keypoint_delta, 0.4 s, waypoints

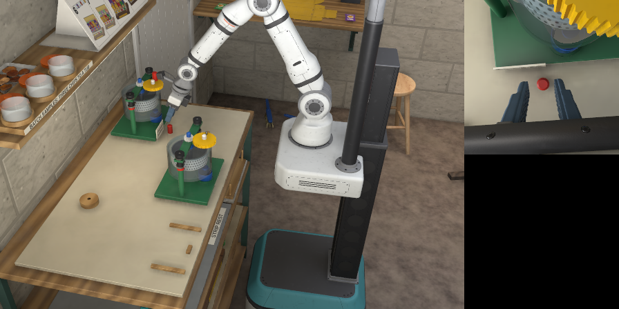R -221 1076 1682, -35 93 8, 22 0 98, 32. Base. Camera 1166, 1 60 80, 100 -1 0

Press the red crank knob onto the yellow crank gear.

R487545502528509495528509495 B500500500
